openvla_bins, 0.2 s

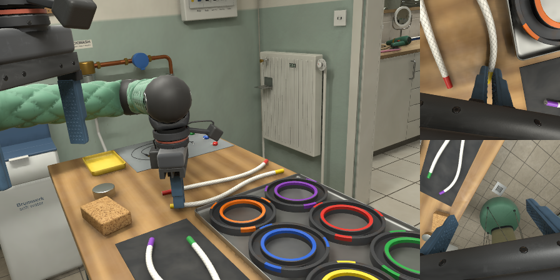R -171 12 368, 7 94 32, -26 33 -91, 110. L -63 121 727, 7 94 32, 0 32 -95, 9. Camera 363, -8 -94 -32

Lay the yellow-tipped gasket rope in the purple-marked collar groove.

128 128 128 128 128 128 255 128 122 126 128 128 128 14
